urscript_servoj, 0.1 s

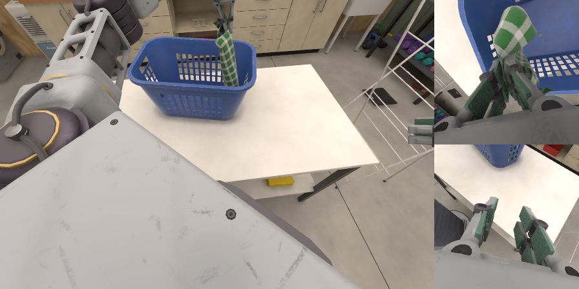R joints 69 62 -64 94 -62 67 -45, 623 -216 383, 14 72 -68, 95 -30 -13, 40. L joints 94 50 -82 55 94 -92 -139, 720 476 415, 13 -15 -98, -57 80 -20, 5. Torso joints 497. Camera 83 43 748, 42 33 -85, 61 -79 0
servoj([1.2002, 1.0773, -1.1198, 1.6445, -1.0813, 1.1728, -0.7887]) # right
rq_move(163) # right
servoj([1.6430, 0.8809, -1.4329, 0.9616, 1.6333, -1.6051, -2.4294]) # left
rq_move(243) # left
set_torso([0.497])

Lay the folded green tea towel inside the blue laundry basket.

servoj([1.6123, 0.9227, -1.4372, 0.9923, 1.6200, -1.5948, -2.4537]) # left
rq_move(255) # left
